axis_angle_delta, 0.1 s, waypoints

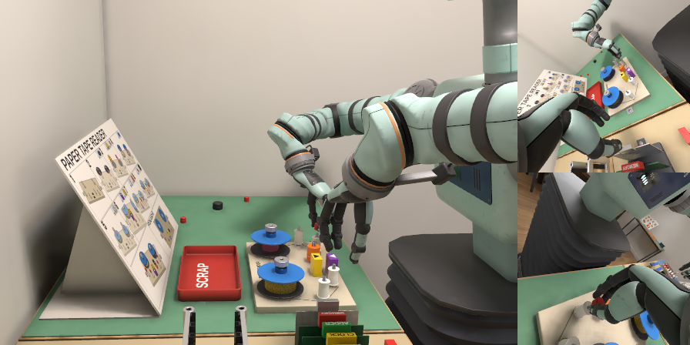R 312 -183 79, 0 0 -100, -50 86 0, 8, tips 13 29 105, 21 48 106, 5 50 105. L 352 171 172, 0 0 -100, -35 94 0, 33, tips 13 -17 104, 18 -62 105, 3 -62 105. Base. Camera 530 802 438, -9 -97 -25, -100 8 3

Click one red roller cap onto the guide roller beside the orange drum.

right position: 0.1 -0.1 -0.5; rotation: -0.03 1.00 0.00 2.1; gripper: 0.0; thumb: 0.1 0.6 -0.2; index: -0.1 -0.3 -0.1; middle: 0.0 -0.2 0.0
left position: 0.0 0.0 0.0; gripper: 3.3; thumb: 0.0 0.0 0.0; index: 0.0 0.0 0.0; middle: 0.0 0.0 0.0
base: 0.0 0.0 0.0
